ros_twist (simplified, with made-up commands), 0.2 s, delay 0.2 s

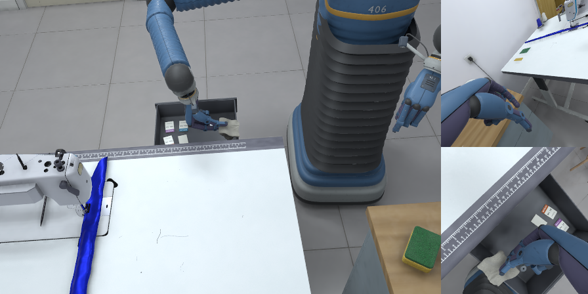R 416 -520 87, -6 79 -61, 5 -61 -79, 2, tips 16 22 145, 16 40 141, 6 38 70, -9 36 57. L 601 -40 299, 0 -19 -98, -90 42 -8, 20, tips 16 -16 145, 15 -67 143, 6 -35 78, -9 -31 71. Camera 1383 -429 1148, -64 -6 -77, -3 100 -5

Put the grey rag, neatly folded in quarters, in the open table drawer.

right_twist: {linear: {x: 0.008, y: -0.092, z: -0.077}, angular: {x: -0.31, y: -0.03, z: -0.01}}
right_gripper: {position: 0.000}
right_thumb: {thumb_x: 0.000, thumb_y: 0.000, thumb_z: 0.000}
right_index: {index_x: 0.000, index_y: 0.000, index_z: 0.000}
right_middle: {middle_x: 0.000, middle_y: 0.000, middle_z: 0.000}
right_ring: {ring_x: 0.000, ring_y: 0.000, ring_z: 0.000}
left_twist: {linear: {x: 0.000, y: 0.002, z: 0.000}, angular: {x: 0.00, y: 0.00, z: 0.00}}
left_gripper: {position: 0.020}
left_thumb: {thumb_x: 0.000, thumb_y: 0.000, thumb_z: 0.000}
left_index: {index_x: 0.000, index_y: 0.000, index_z: 0.000}
left_middle: {middle_x: 0.000, middle_y: 0.000, middle_z: 0.000}
left_ring: {ring_x: 0.000, ring_y: 0.000, ring_z: 0.000}
